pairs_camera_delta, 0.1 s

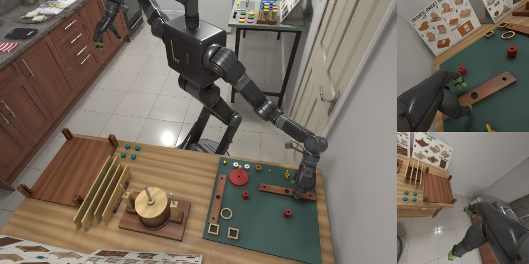R -446 -448 1240, 4 67 74, -74 52 -42, 96, tips 15 -12 123, 21 106 124, 4 106 125, -13 107 122, -28 104 102. L 418 247 1075, -10 64 76, 24 -73 64, 46, tips 15 -16 124, 24 -77 126, 7 -77 125, -10 -40 66, -22 -39 59. Base. Camera 1042, -4 -67 -74

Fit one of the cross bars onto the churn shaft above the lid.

R: position x=+0 y=+0 z=+0 rotation rx=+0.1 ry=+0.0 rz=+0.0 | L: position x=-1 y=+6 z=+5 rotation rx=+0.2 ry=-0.1 rz=-0.3 grip=+1 thumb thumb_x=+0 thumb_y=+0 thumb_z=+0 index index_x=+0 index_y=+0 index_z=+0 middle middle_x=+0 middle_y=+1 middle_z=+0 ring ring_x=+0 ring_y=+0 ring_z=+0 little little_x=+0 little_y=-1 little_z=+0 | base forward=+0 left=+0 turn_left=+0.0
